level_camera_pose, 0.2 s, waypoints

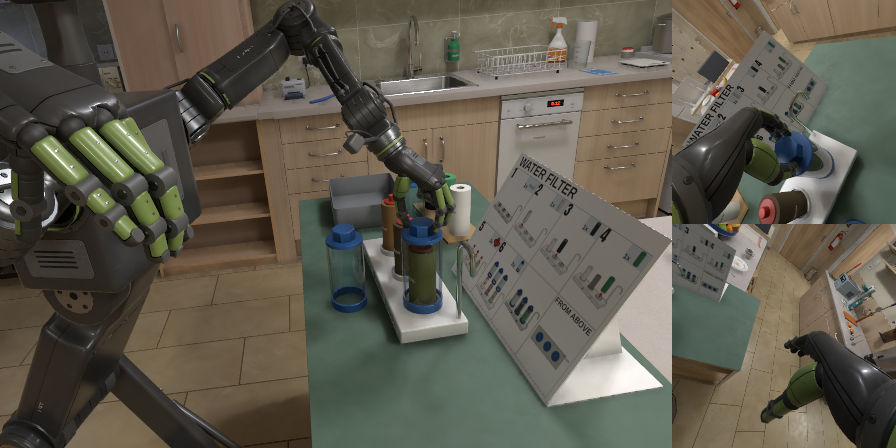R -178 133 308, 0 100 0, 98 0 -19, 96, tips 15 -12 123, 21 106 124, 4 106 125, -13 107 122, -28 104 102. L 122 385 804, 0 100 -1, -92 0 40, 39, tips 15 -19 124, 25 -72 126, 6 -74 126, -10 -42 56, -22 -42 51. Base. Camera 595, -4 42 91, 100 9 0
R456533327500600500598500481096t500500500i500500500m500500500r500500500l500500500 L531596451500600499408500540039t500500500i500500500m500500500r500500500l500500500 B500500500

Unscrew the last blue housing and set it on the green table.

R455533327500600500598500481096 L530596451500600499400500499023t505476495i498514497m500514495l501501500
